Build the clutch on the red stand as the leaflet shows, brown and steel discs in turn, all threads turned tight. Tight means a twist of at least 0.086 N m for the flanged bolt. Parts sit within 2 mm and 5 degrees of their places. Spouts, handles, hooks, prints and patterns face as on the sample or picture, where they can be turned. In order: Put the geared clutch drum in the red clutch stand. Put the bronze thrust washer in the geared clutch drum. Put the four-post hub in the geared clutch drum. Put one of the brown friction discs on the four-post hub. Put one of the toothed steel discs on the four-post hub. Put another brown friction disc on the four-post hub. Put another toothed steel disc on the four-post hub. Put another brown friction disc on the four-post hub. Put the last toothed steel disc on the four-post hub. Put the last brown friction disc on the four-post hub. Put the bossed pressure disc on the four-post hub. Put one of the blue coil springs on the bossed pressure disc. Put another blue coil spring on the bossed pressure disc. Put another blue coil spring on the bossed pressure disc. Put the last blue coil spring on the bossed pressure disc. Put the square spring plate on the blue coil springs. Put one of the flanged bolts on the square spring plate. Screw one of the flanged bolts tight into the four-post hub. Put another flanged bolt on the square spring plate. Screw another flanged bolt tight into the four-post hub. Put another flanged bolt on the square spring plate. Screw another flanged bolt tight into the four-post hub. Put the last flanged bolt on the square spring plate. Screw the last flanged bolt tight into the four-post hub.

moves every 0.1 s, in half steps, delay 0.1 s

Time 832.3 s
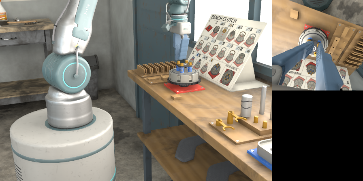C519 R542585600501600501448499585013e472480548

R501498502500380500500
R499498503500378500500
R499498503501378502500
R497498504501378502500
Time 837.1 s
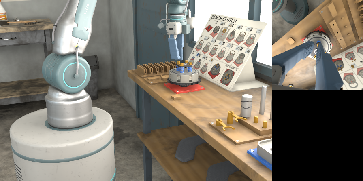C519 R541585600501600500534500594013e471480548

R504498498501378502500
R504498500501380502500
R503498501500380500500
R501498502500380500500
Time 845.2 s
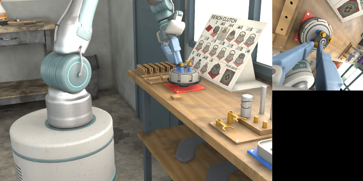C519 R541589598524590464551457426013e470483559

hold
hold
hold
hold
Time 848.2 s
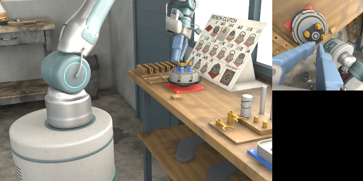C519 R538587600478590464454457422014e486493566

R497478495500482500500
R500482491500458500500
R505492491500434500500
R507498492500414500500
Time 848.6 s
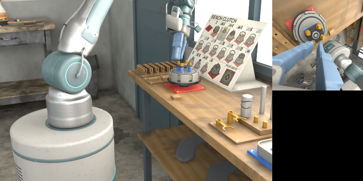C519 R538584599485590460471457415014e482490565

R510500493499402498500
R508500494499398498500
R506500495500404500500
R505500497500424500500
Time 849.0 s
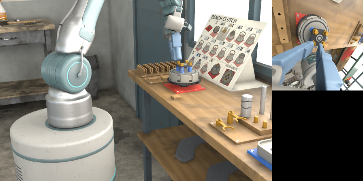C519 R540585598514590459531457415014e472484560

R505500497500446500500
R502500499500470500500
hold
R499498498
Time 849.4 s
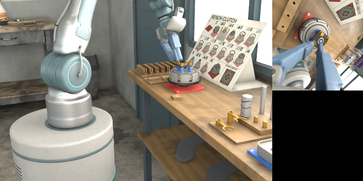C519 R541585598526590466558457431014e468482557

hold
R498496496500500500537
R496478497503500501500
R494460496504500503500
R481442493511502508500
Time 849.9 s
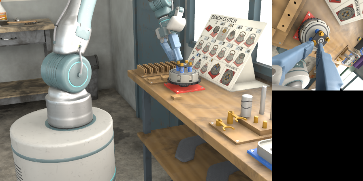C519 R541583598526591467558458430025e467481555

R469436491518502514500
R458438487522500518500
R454448487524500522500
R461460492522500518500
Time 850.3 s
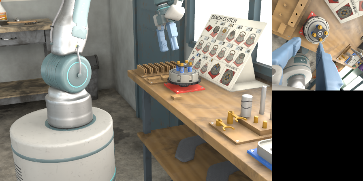C519 R534571596517596479562473426051e460476545

R472472493515502513500
R485486496
R493494499502500504500
R497498499
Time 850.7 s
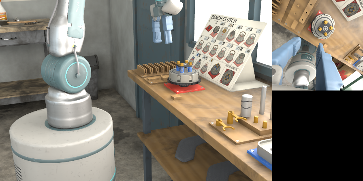C519 R529566596509599488563485424051e457475541

hold
hold
hold
hold
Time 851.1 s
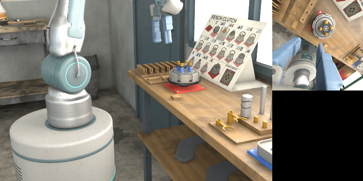C519 R529566595509599488563485424051e457475541

hold
hold
hold
hold
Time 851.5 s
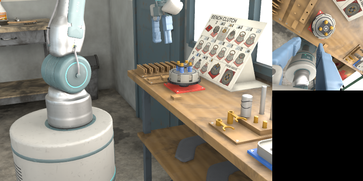C519 R529566596509599488563485424051e457475541

hold
hold
hold
hold
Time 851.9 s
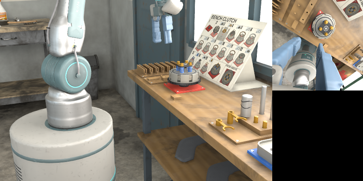C519 R529566596509599488563485424051e457475541

done
